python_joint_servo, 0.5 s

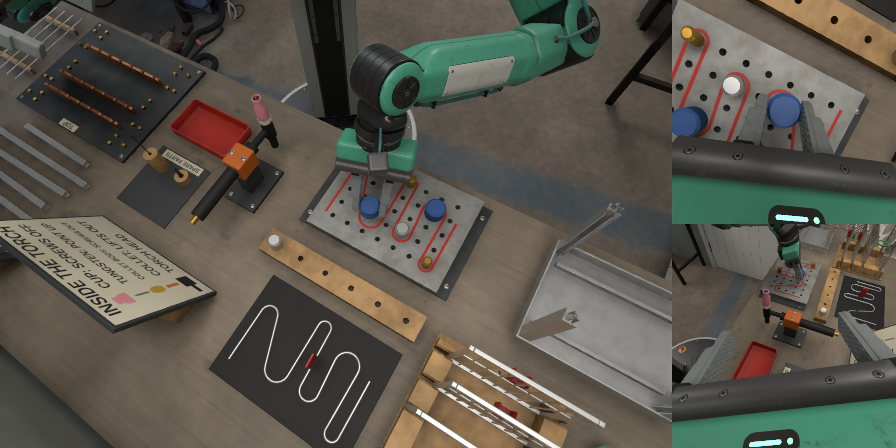R joints 7 57 22 126 -63 82 -49, 429 -307 1131, 24 85 -46, 96 -15 22, 110. L joints 48 26 -55 108 -141 93 42, 604 81 887, 39 -13 -91, -31 -95 0, 33. Torso joints 632. Camera 878 67 1454, -39 -7 -92, 3 100 -9
right.servo_j([0.128, 1.003, 0.381, 2.202, -1.091, 1.426, -0.850])
right.gripper.move(0.110)
left.servo_j([0.831, 0.458, -0.953, 1.885, -2.458, 1.630, 0.728])
left.gripper.move(0.033)
torso.move(0.632)

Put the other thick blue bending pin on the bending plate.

left.servo_j([0.816, 0.464, -0.960, 1.881, -2.469, 1.612, 0.726])
left.gripper.move(0.000)
